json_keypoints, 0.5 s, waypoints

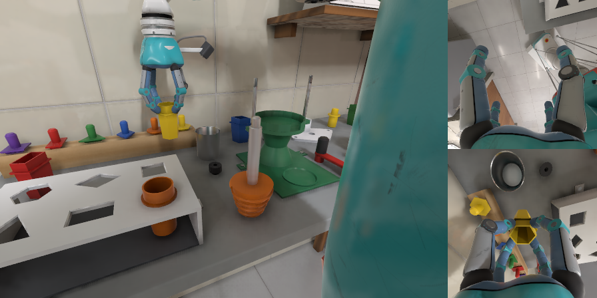R 469 -369 140, 0 0 -100, 8 100 0, 34, tips 0 -23 123, 25 0 123, 0 24 123, -23 0 122. L 395 139 329, 0 0 -100, 0 -100 0, 126, tips 0 73 123, 73 0 123, 0 -73 123, -73 0 123. Base. Head -56 25. Camera 129 -76 241, 50 -75 -43, -83 -56 0
{"right": {"points": [468.8, -369.1, 259.5, 467.2, -395.7, 139.4, 471.5, -341.4, 139.7], "thumb": [0.0, -23.4, 123.1], "index": [25.0, 0.0, 122.7], "middle": [0.0, 24.5, 122.8], "ring": [-23.3, 0.0, 122.4]}, "left": {"points": [395.5, 139.7, 448.8, 395.1, 66.4, 329.0, 395.1, 212.5, 328.7], "thumb": [0.0, 72.7, 123.1], "index": [72.8, 0.0, 123.1], "middle": [0.0, -72.8, 123.1], "ring": [-72.8, 0.0, 123.1]}, "base": [0.0, 0.0, 0.000], "head": [-0.980, 0.440]}

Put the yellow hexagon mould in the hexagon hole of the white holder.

{"right": {"points": [469.5, -369.0, 278.8, 468.1, -388.1, 158.7, 471.3, -348.8, 158.9], "thumb": [0.0, -15.1, 119.4], "index": [12.1, 0.0, 117.7], "middle": [0.0, 10.5, 117.8], "ring": [-11.3, 0.0, 118.4]}, "left": {"points": [395.4, 139.7, 448.8, 395.1, 66.5, 329.0, 395.1, 212.6, 328.7]}}
